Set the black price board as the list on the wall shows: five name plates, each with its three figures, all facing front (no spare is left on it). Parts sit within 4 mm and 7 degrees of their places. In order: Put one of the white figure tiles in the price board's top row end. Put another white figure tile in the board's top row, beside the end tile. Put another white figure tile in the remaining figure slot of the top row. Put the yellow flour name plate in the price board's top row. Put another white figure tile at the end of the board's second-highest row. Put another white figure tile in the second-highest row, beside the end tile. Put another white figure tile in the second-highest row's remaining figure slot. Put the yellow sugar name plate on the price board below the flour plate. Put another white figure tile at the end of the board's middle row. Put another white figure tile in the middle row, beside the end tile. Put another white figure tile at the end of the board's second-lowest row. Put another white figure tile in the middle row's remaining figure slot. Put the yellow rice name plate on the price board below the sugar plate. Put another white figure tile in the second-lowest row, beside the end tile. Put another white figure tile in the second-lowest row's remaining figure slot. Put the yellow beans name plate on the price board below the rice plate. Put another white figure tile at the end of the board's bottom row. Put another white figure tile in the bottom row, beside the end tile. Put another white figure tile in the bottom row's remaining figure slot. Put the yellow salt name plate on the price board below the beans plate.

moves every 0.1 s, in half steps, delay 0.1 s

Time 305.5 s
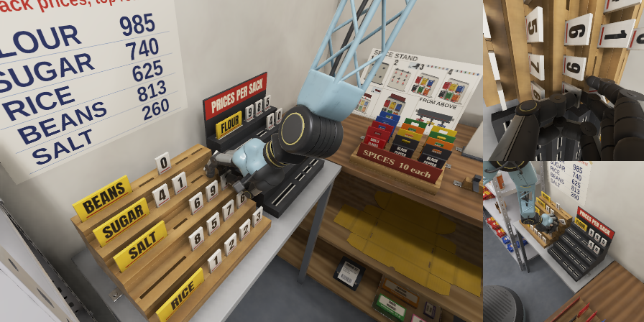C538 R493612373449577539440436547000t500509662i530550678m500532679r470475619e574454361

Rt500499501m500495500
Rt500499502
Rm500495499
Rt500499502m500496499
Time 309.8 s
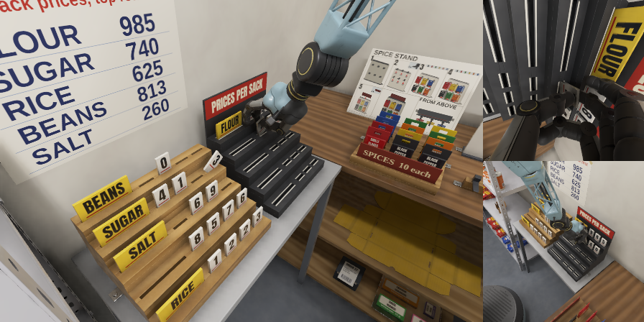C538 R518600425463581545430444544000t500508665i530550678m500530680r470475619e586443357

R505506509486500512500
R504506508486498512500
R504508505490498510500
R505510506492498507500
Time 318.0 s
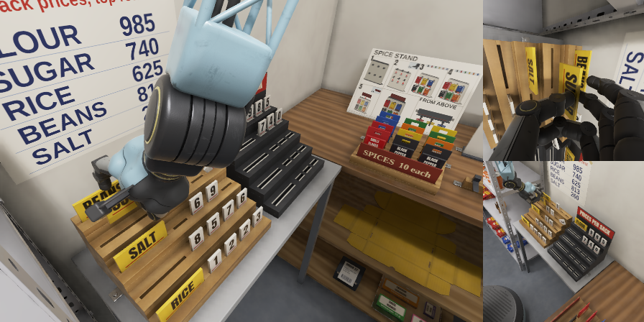C538 R455585338449576539440436547000t500508665i530550678m500529680r470475619e543430320

R569512584500500497500e557502554
R570514586e554506554
R571514585502500497500e552506550
R569512584502500497500e553506546
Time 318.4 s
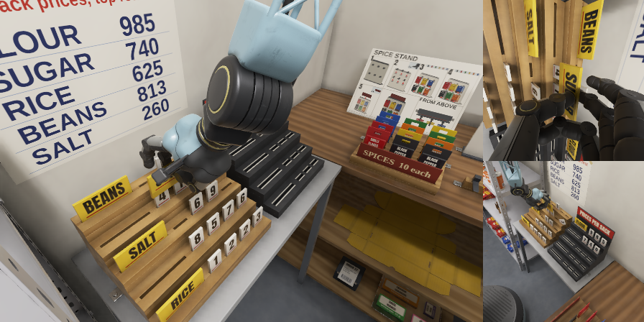C538 R472588358450577540438436547000t500508665i530550678m500529680r470475619e555431331

R569514584501502496500e554508544
R569514584501502496500
R569514584
R568514582502500497500
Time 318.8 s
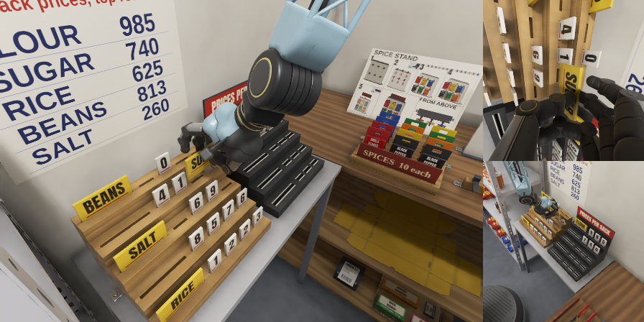C538 R486592376453578541437438547000t500508665i530550678m500529680r470475619e567433340

R569514584
R568512582501500498500
R569512584500502497500e568518540
R567512584e568520540
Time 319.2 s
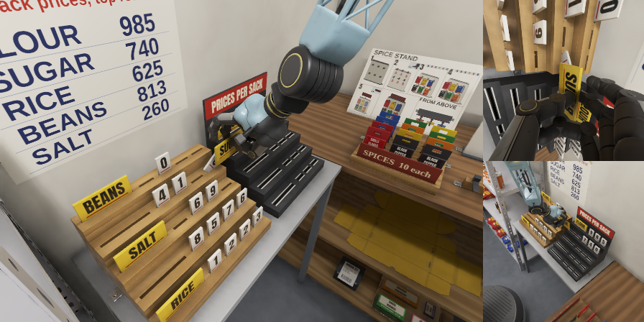C538 R501594394455579541436439547000t500508665i530550678m500529680r470475619e580436349

R554514574e559522535
R538512562e544522529
R513510543e518518519
R494506528e497512510
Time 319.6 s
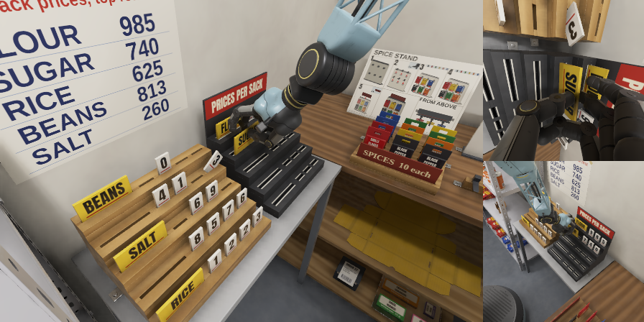C538 R508597405455579541436439547000t500508665i530550678m500529680r470475619e589440355

R489502514e490506503
hold
R500500497502500501500
hold
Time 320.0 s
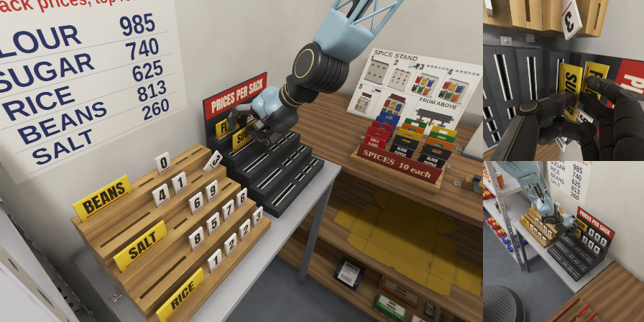C538 R506597407454579541436439546000t500508665i530550678m500529680r470475619e588441355

R500500500
hold
hold
R497500500498500499500
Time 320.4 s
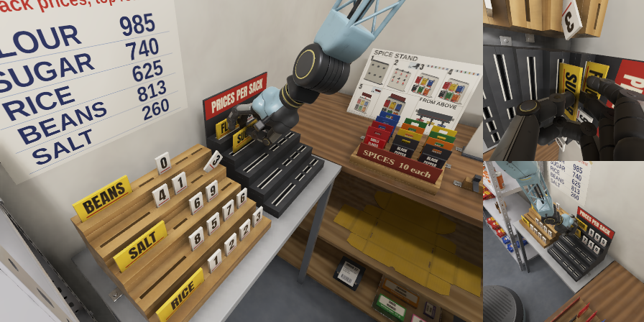C538 R506597407454579541436439546000t500508665i530550678m500529680r470475619e588441356

R495504504498498499500
R492506504498498499500
R495508504
R496508502
